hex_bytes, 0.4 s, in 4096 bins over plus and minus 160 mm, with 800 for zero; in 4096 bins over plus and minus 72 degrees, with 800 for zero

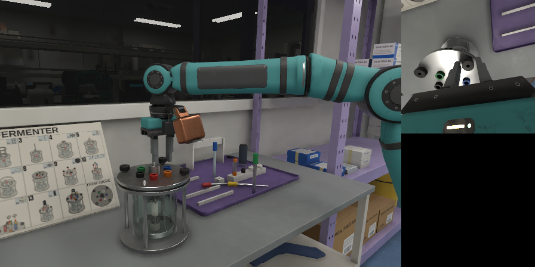R -107 220 763, -1 100 0, 77 0 63, 34. Base. Camera 1212, 0 19 98, 100 -2 0

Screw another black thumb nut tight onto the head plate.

8048008087FA8066FCFF4800800800
